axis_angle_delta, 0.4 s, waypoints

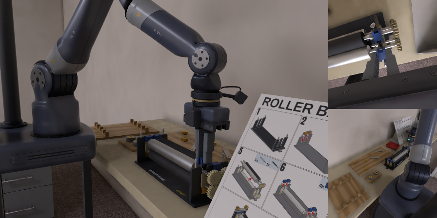R 309 -451 112, 0 1 -100, 1 -100 -1, 16. Base. Camera -94 -979 337, 48 86 -17, 87 -49 0

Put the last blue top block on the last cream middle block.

position: 0.0 -0.1 -0.9; rotation: -0.15 -0.05 -0.99 0.4; gripper: 0.8
base: 0.0 0.0 0.0
